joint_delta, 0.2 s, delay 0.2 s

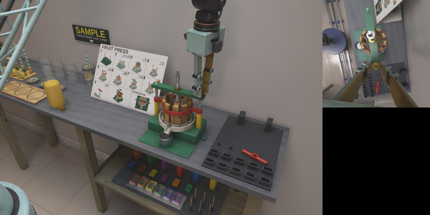R joints 22 35 95 0 49 -96, 771 -302 243, 0 0 -100, 96 -28 0, 37. Torso joints 152. Camera -55 -586 737, 72 41 -56, 48 -88 -2

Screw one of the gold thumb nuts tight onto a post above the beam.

R500500500500501128499
